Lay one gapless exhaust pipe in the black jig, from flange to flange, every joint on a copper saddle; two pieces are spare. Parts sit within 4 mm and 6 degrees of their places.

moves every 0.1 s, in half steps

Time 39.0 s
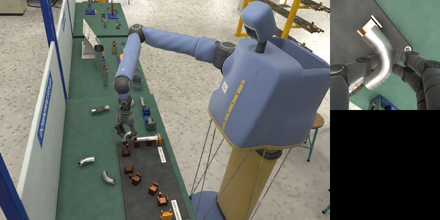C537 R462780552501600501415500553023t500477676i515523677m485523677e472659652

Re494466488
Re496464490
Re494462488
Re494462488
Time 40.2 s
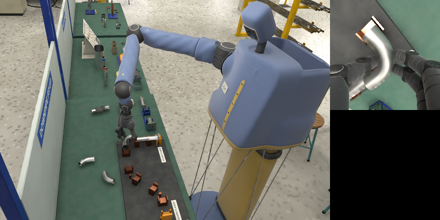C537 R463785551500600502415499553023t500477676i515523677m485523677e470657647

R504520502
R504518502
R506516500
R506514498
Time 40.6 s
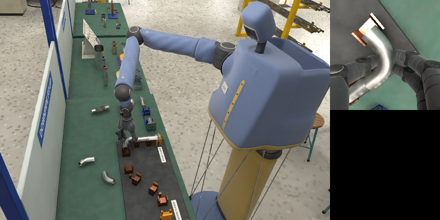C537 R463791552500600502415499553023t500477676i515523677m485523677e470660647

R504514498
R502510498
hold
hold
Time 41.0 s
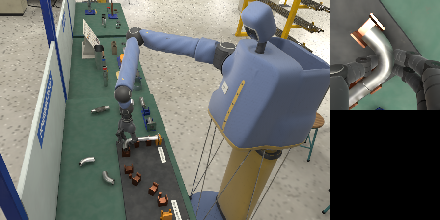C537 R463792552500600502415499553023t500477676i515522677m485523677e470662646

hold
Rt500510497i500492498m500492498
R502498500t500500501i500499500m500499500
Rt500499500i500501500m500501500
R504496500t500498500i500503500m500503500
Rt500497499i500504500m500504500
R502492498t500492500i500508500m500508500
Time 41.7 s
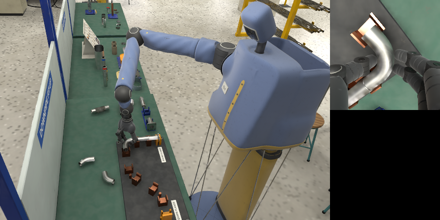C537 R463792552500600502415499553031t500473676i515526678m485526678e470662647

R502484498t500487500i500513500m500512500
R502472498
R502458500m500507500
R498446506500502500500
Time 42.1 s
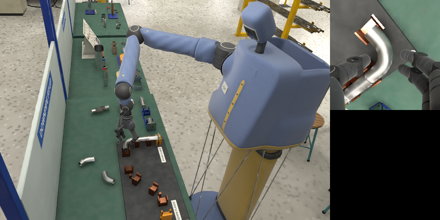C537 R463786552500600502415499553054t500461676i515538678m485538678e470659648

R485436526500514500500t500499500
R471434549500532500500
R458450569500562500500e538476569
R452470579500588500500e540490569
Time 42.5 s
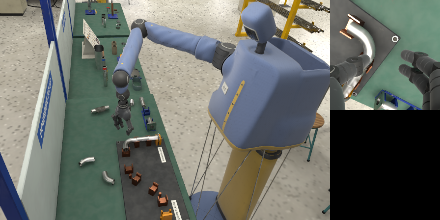C537 R456775563500600501437499577055t500460676i515538678m485538678e476653658

R450486583500602500500
R448492583500606500500
R450500583502606500500
R450496581502604502500e539506551
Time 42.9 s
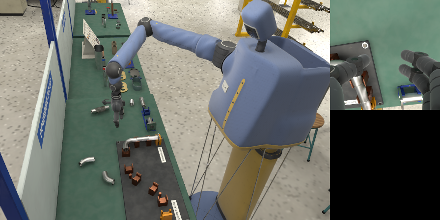C537 R446774579502600500499500600055t500460676i515538678m485538678e485655672

R450496581502604502500e535504551
R450496583500606502500
R450496583502606502500
R450496583502604502500e529510535
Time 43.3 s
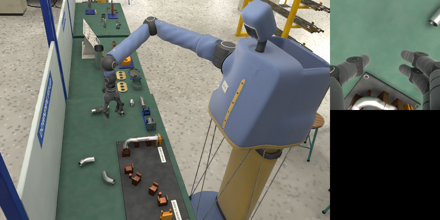C537 R434774599501600499576499565055t500460676i515538678m485538678e492656682

R450496581502604502500e525506529
R450498581502606502500e523510525
R450496581502606502500e519510522
R450496583502604502500e518510518
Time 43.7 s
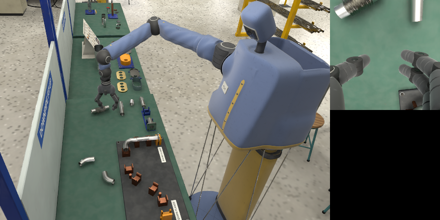C537 R423774617501600499600499494055t500460676i515538678m485538678e498657688

R450498583502604502500e510508512
R450504583502604502500e508508508
R450510581502602502500
R452518579502592502500
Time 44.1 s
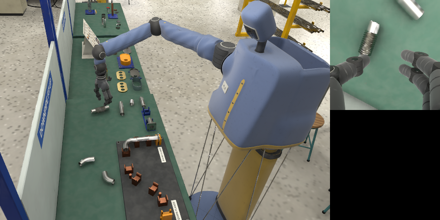C537 R412776635500600499569500428056t500460676i515538678m485538678e500659690

R460526565502566502500
R471534549502536502500
R485534526502514502500
R494526512
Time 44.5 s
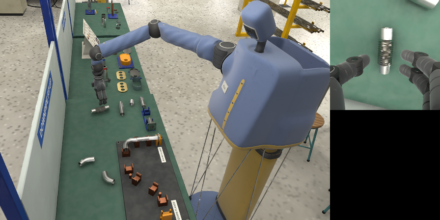C537 R406783645500600500549500413056t500460676i515538678m485538678e499663689

R500514502
R504502500500500500500
R504496498
hold
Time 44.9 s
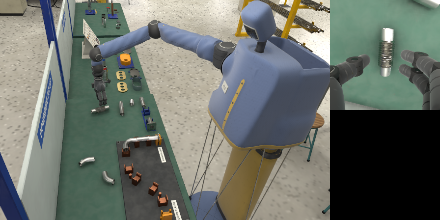C537 R406784645500600500549500413056t500460676i515538678m485538678e499664689

R502500498
R498514494
R496532490
R496548488
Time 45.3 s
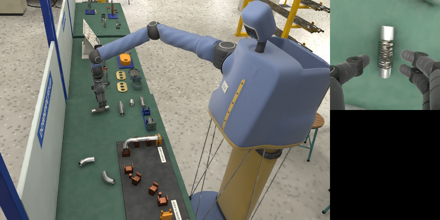C537 R405790644500600500549500413056t500460676i515538678m485538678e497665687

R496556490e481522476
R498548494
R502536498500500502500
R506526498
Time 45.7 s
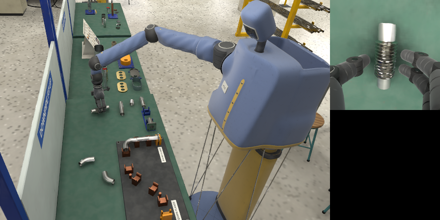C537 R404800643500600500549500413056t500460676i515538678m485538678e495669684

R504518498
R502508498
hold
hold
hold
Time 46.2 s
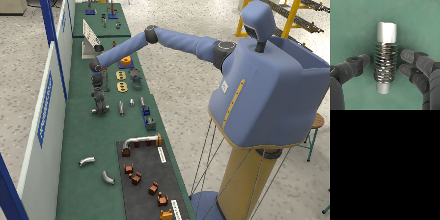C537 R404802643500600500549500413056t500460676i515538678m485538678e495670683

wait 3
R504494500
hold
R502496500
hold
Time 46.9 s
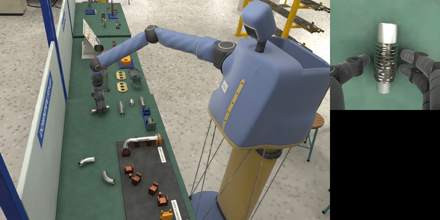C537 R404802643500600500549500413056t500460676i515538678m485538678e495670684

Rt500504500i500496500m500496500
Rt500511500i500489500m500489500
Rt500511500i500489500m500489500
Rt500510500i500489500m500489500
Rt500503499i500498499m500498499
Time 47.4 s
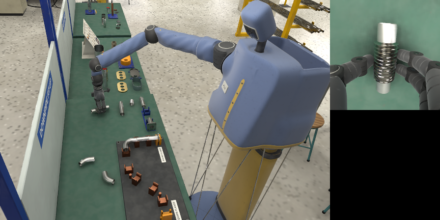C537 R404802643500600500549500413039t500469677i515530678m485530678e495670684

Rt500511495i500493497m500493497
Rt500520492i500487495m500487495
Ri500486496m500486496
R504492498t500520494i500484496m500484496
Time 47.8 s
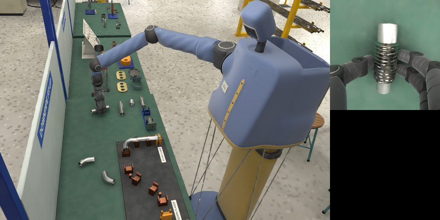C537 R404802643500600500549500413037t500471675i515530677m485530677e495670684

R504478498
R502462498
R504442494500498500500
R508424488500496500500
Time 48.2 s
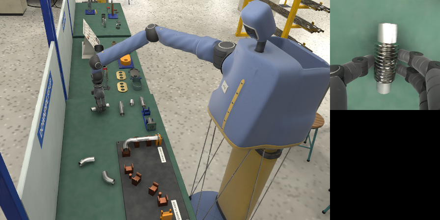C537 R404796643499600500550500413037t500471676i515530678m485530678e496668685

R517406470500490500500
R529404449500482500500e502462506
R542420421500472500500
R551444399500466498500
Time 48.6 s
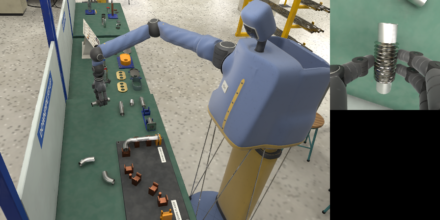C537 R409778633498600500560501420036t500471676i515530678m485530678e498660688

R559472386502462498500
R561490382500462498500
R565498380500462498500e471504469
R565496382500464498500e467498463
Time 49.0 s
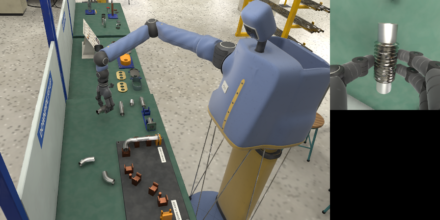C537 R421775609499600500579501439036t500471676i515530678m485530678e494660684

R563494380500464498500e461500455
R563494382498464498500e461504453
R563498382498462498500e456496445
R563496382498462498500
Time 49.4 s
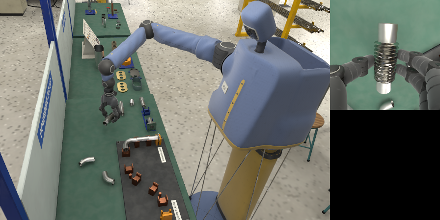C537 R434775584499600500593501463036t500471676i515530678m485530678e486659673

R563498382500464500500
R563498384500464500500
R561494384498464498500
R563496384498464498500
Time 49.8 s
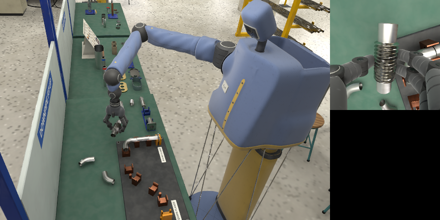C537 R446775560499600500599501489036t500471676i515530678m485530678e476660658

R563498382500464500500
R563498382500464500500
R559500386500468498500
R557504396500474498500
